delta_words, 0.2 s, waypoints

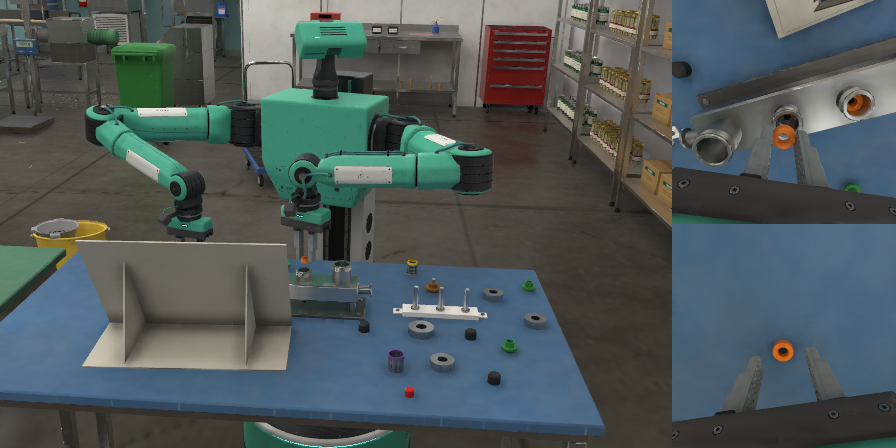R -369 751 1751, 1 100 0, -93 1 35, 46. L -60 657 1571, 0 100 0, -86 0 51, 23. Base. Camera 1634, 1 34 94, 100 -2 0

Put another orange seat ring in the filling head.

R right 1 down 12 tipaway 0 L left 3 down 12 near 1 close 13 B500500500
